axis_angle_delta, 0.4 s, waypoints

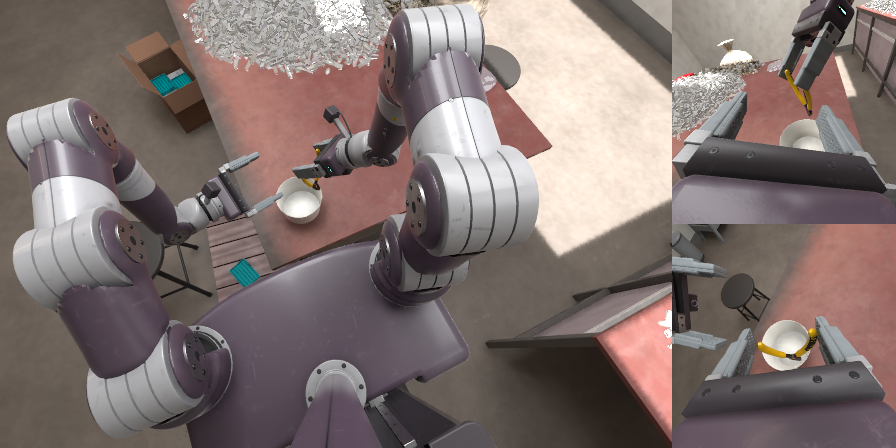R 408 -146 217, 55 51 -66, 55 -82 -16, 81. L 402 -33 228, 23 -96 -17, -89 -14 -43, 94. Camera -6 -24 878, 33 -15 -93, -42 -91 0

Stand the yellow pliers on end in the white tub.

right position: -3.1 1.8 0.0; rotation: 0.43 0.32 0.84 4.6; gripper: 7.8
left position: 0.0 0.0 0.0; rotation: 0.16 -0.76 0.62 0.1
